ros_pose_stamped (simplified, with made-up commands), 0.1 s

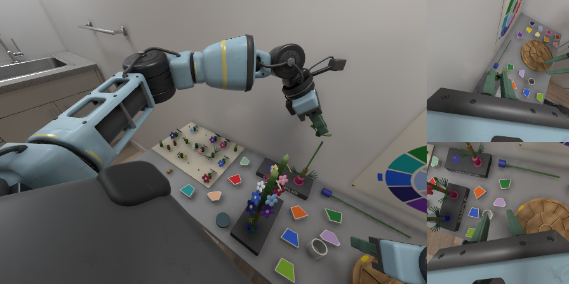R 473 -99 147, 41 28 -87, 56 -83 0, 38. L 634 95 262, 28 -62 -73, -91 -41 0, 13. Base. Head 44 42. Camera 175 59 527, 53 52 -67, 70 -71 0
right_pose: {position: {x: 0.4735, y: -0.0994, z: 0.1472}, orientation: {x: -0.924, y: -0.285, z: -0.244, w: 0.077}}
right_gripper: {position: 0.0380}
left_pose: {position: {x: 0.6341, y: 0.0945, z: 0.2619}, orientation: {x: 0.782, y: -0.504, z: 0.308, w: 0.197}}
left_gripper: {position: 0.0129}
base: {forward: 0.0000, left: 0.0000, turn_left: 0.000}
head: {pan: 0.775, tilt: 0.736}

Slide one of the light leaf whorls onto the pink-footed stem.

right_pose: {position: {x: 0.4737, y: -0.0997, z: 0.1472}, orientation: {x: -0.924, y: -0.285, z: -0.244, w: 0.077}}
left_pose: {position: {x: 0.6383, y: 0.0775, z: 0.2529}, orientation: {x: 0.780, y: -0.508, z: 0.307, w: 0.198}}
left_gripper: {position: 0.0003}
base: {forward: -0.0001, left: 0.0001, turn_left: 0.000}
